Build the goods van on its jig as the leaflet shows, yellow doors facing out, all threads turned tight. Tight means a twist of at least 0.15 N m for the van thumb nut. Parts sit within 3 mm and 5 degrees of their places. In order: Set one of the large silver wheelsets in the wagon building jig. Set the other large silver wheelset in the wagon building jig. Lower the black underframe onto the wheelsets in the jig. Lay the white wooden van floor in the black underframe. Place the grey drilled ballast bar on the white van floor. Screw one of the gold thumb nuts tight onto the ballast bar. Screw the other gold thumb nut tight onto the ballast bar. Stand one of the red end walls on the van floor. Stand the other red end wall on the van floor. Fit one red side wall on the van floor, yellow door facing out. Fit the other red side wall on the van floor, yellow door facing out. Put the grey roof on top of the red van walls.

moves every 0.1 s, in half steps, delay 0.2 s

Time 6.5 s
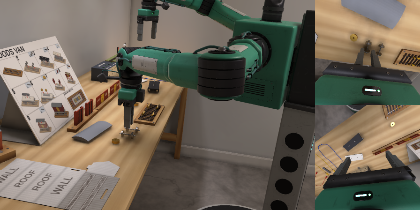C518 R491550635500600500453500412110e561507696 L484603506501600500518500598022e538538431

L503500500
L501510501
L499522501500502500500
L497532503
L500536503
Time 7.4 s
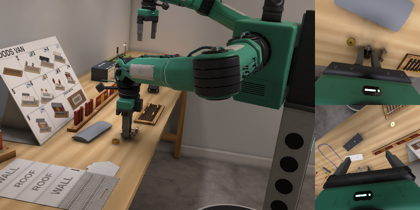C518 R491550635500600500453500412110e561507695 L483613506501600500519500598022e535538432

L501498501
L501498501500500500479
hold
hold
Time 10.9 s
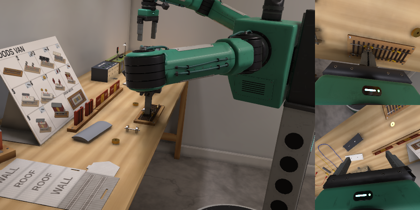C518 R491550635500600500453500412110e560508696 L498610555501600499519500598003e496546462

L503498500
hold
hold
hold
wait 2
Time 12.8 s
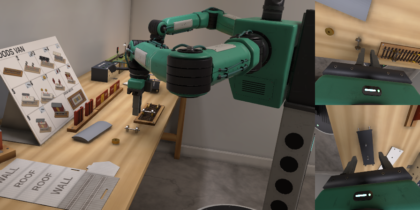C518 R503595658501600500400501501068e576526716 L488601523500600500521500598022e524539438

R502506504 L495508482
R501502501 L498508493
L501506499
R503498500
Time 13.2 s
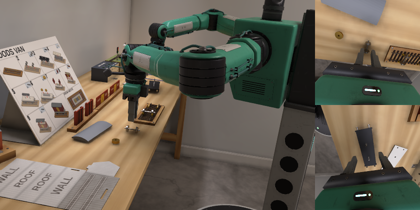C518 R504597659501600500400501503068e576527716 L486603518500600500521500598022e528539435

hold
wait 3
R504496501
hold
R504498501
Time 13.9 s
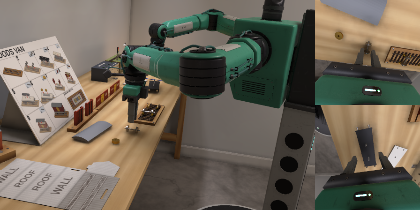C518 R504597659501600500400501503068e576527716 L486604518500600499521501598022e528539435

hold
hold
L503508500500502500500
L503522500
L503532500499502499500
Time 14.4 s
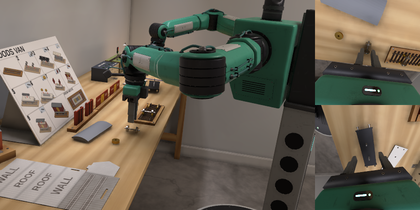C518 R504597659500600500400500503068e576527716 L486605518500600499522501598022e528539435

L504536501
L501528501
L501518501
L503508500
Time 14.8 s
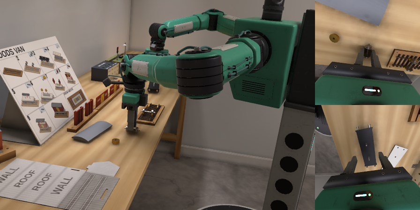C518 R504597659501600500400501503068e576527716 L486611518501600499523501597022e527539436

hold
hold
L503498500500500500478
hold
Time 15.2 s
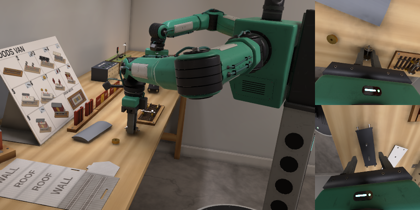C518 R504597659500600500400500503068e576527716 L486613518501600499522501597022e526540436

hold
hold
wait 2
L506466511
L510436527
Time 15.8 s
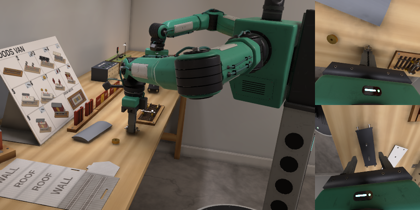C518 R504597659500600500400501503068e576527716 L486613518501600499522501597003e526540436

L520436560
L530454593
L532472611500498500500e400510573
L535488617e394506590
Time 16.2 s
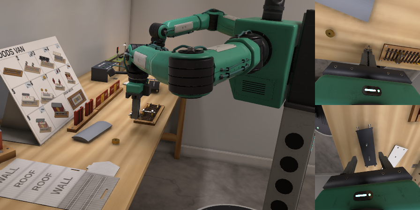C518 R504597659500600500400500503068e576527716 L490601530500600499522501597003e517541442

L538494617
L541496617500498500500
L536498612
L532502605503498500500e432510612
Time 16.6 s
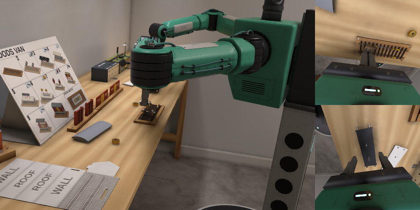C518 R504597659501600500400501503068e576527716 L497600556500600498521502598003e494543464

L527514584e453512593
R503498500 L521524559e469512570
L511524529e485512536
L506518508
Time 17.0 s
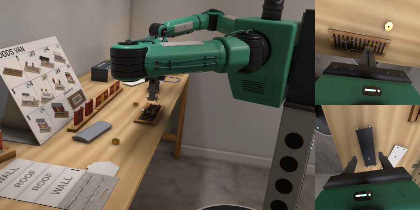C518 R504597659500600500400500503068e576527716 L502603576500600499520501598003e482545485

L503512500
L501506499
L501502499
hold
